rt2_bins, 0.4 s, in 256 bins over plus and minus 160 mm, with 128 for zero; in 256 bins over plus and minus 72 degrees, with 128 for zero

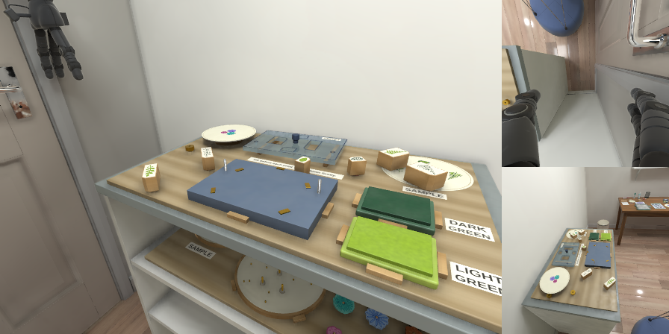R 611 330 237, 0 0 -100, 0 100 0, 152, tips 0 -92 177, 15 90 178, -15 90 178. Camera 321 -587 276, 70 57 -43, 61 -79 -5

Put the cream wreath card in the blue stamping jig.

0 132 122 126 128 128 129 0 128 128 128 128 128 128 128 128 128
